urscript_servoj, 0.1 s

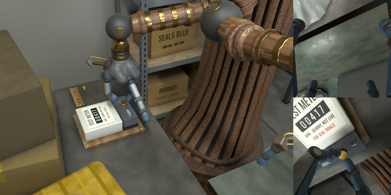R joints -73 63 103 101 -60 -84 157, 601 -67 99, 0 1 -100, -98 18 0, 17, tips 0 -17 179, 146 0 158, -1 20 181, -146 0 158. L joints -11 61 72 91 -60 -106 19, 645 574 264, 0 0 -100, 0 -100 0, 195, tips 0 110 179, 110 0 179, 0 -110 179, -110 0 179. Torso joints 438. Camera 1132 573 793, -55 -54 -64, -71 71 1
servoj([-1.2698, 1.0915, 1.8034, 1.7616, -1.0433, -1.4577, 2.7375]) # right
rq_move(233) # right
set_thumb([0.000, -0.017, 0.179]) # right
set_index([0.146, 0.000, 0.158]) # right
set_middle([-0.001, 0.020, 0.181]) # right
set_ring([-0.146, 0.000, 0.158]) # right
servoj([-0.1964, 1.0579, 1.2640, 1.5956, -1.0410, -1.8478, 0.3285]) # left
rq_move(0) # left
set_thumb([0.000, 0.110, 0.179]) # left
set_index([0.110, 0.000, 0.179]) # left
set_middle([0.000, -0.110, 0.179]) # left
set_ring([-0.110, 0.000, 0.179]) # left
set_torso([0.438])

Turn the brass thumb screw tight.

servoj([-1.2726, 1.0910, 1.8042, 1.7639, -1.0438, -1.4579, 2.7366]) # right
rq_move(236) # right
set_index([0.146, 0.000, 0.157]) # right
set_middle([0.000, 0.017, 0.179]) # right
servoj([-0.1966, 1.0577, 1.2641, 1.5965, -1.0409, -1.8479, 0.3279]) # left
